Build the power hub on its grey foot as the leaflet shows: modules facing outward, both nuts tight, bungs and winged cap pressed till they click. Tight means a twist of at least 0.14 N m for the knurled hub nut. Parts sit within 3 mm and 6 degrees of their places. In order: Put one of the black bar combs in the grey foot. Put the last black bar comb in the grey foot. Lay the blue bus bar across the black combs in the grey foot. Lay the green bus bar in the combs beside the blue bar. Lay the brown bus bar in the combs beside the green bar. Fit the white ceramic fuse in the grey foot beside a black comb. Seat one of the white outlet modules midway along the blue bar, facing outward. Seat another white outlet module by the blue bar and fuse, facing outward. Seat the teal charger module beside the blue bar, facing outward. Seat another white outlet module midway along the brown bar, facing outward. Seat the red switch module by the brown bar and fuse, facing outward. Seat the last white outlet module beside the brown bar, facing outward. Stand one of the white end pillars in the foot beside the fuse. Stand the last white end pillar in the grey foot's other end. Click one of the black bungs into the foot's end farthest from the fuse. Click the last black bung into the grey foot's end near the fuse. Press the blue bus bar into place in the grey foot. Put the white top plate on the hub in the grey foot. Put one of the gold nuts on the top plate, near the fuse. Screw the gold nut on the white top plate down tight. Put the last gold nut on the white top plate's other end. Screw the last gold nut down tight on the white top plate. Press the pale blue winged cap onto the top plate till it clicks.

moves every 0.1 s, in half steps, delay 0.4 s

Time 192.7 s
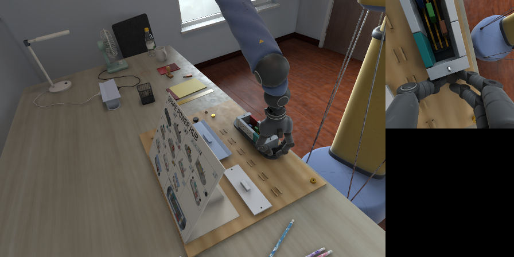C540 R555666397509599505599491507012t500482674i515523678m485510674e516526481

hold
hold
hold
hold
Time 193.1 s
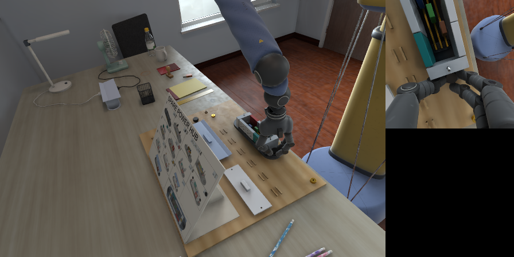C540 R555665397509599505599491507012t500482675i515523678m485510675e516526482

R504492497
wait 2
Rt500509497i500490497m500498499
Rt500501500i500499500m500501500
Rt500499500i500501500m500502500
Rt500498499i500503499m500503500
Rt500497499i500504499m500504500
Rt500494500i500505500m500511502
Rt500494501i500502500m500512502
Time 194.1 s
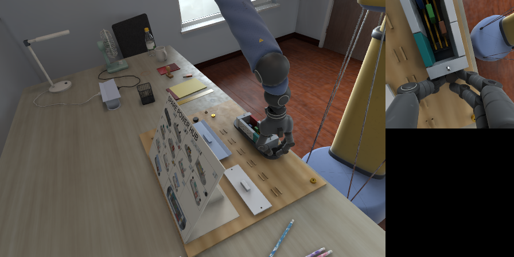C540 R555665397509600504599491507015t500479676i515524679m485510675e515525482

Rm500511502
R502486502i500499500m500507502
R502468502
R500442502i500499500m500502501e489464510
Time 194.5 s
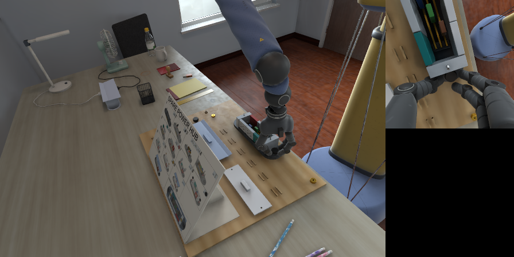C540 R555665397509599504599491507028t500474676i515529678m485520676e515525482

R499420504500498500500e486448512
R484404515500496500500
R465400532500494500500
R440420554500494500500
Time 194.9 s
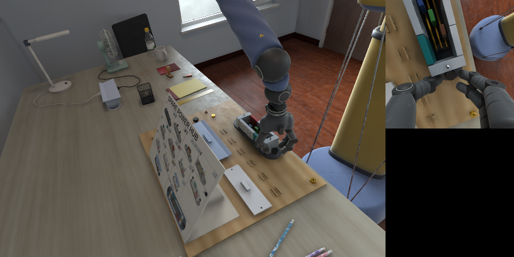C540 R555659397509600504599491507032t500472676i515528678m485526678e514522483

R421462574500494500500
R407498586500494502500e493482594
R403516587498494502500e497484594
R406522584498494502500
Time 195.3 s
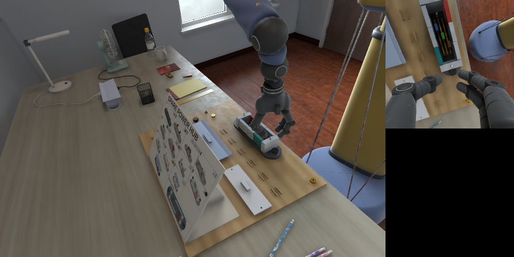C540 R548640403508600503599492511032t500472676i515527678m485527678e510509494

R405522586498494502500
R409522586498494502500
R405522586498494502500e508496576
R407522586498494502500e508494563
